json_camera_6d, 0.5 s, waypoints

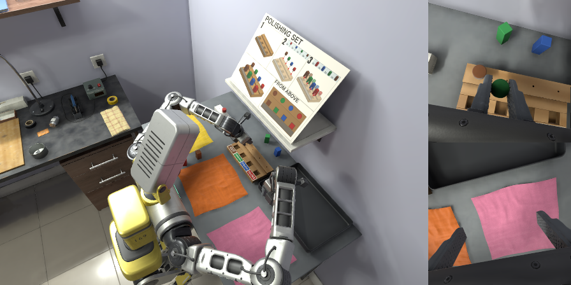R 222 236 980, 1 63 78, 48 68 -55, 110. L 168 -14 1296, 51 30 81, 48 68 -56, 24. Base. Camera 1881, -1 -63 -78
{"right": {"position": [0.222, 0.236, 0.980], "rotation": [0.879, -0.375, 0.295, 0.477, 0.683, -0.553], "gripper": 0.110}, "left": {"position": [0.168, -0.014, 1.296], "rotation": [0.712, -0.673, -0.200, 0.483, 0.677, -0.555], "gripper": 0.024}, "base": [0.000, 0.000, 0.000]}

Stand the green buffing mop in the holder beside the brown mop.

{"right": {"position": [0.223, 0.236, 0.980], "rotation": [0.879, -0.375, 0.295, 0.477, 0.683, -0.553], "gripper": 0.110}, "left": {"position": [0.201, 0.002, 1.303], "rotation": [0.716, -0.668, -0.200, 0.484, 0.682, -0.548], "gripper": 0.021}, "base": [0.000, 0.000, 0.000]}
